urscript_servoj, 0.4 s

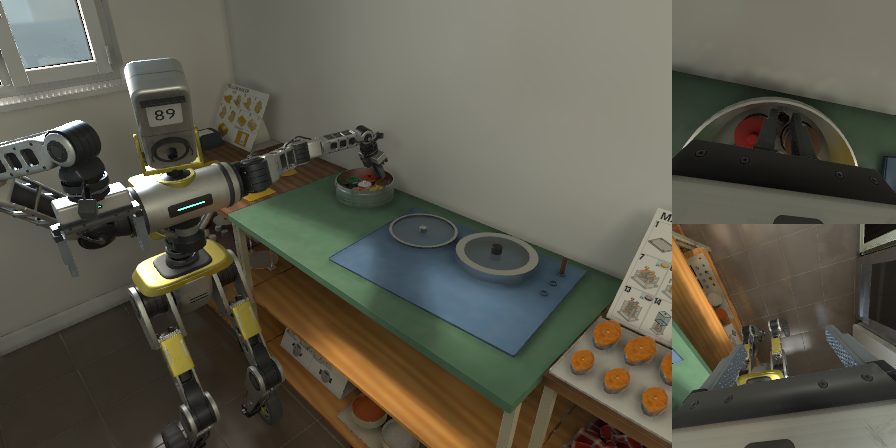R joints -22 140 50 87 -44 104 -145, 386 -254 1202, 0 0 -100, 0 -100 0, 110. L joints 105 126 -91 45 -108 66 11, -78 854 887, -1 44 -90, 100 1 0, 18. Torso joints 358. Base. Camera 1185 -360 1641, -69 53 -49, 63 78 -4
servoj([-0.3909, 2.4441, 0.8755, 1.5262, -0.7666, 1.8161, -2.5268]) # right
rq_move(0) # right
servoj([1.8272, 2.1988, -1.5912, 0.7876, -1.8918, 1.1457, 0.1883]) # left
rq_move(212) # left
set_torso([0.358])
set_base([0.000, 0.000, 0.0000])

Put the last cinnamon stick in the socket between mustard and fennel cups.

servoj([-0.3921, 2.4453, 0.8755, 1.5243, -0.7666, 1.8162, -2.5276]) # right
servoj([1.7827, 2.1855, -1.5144, 0.8185, -1.9097, 1.2161, 0.2068]) # left
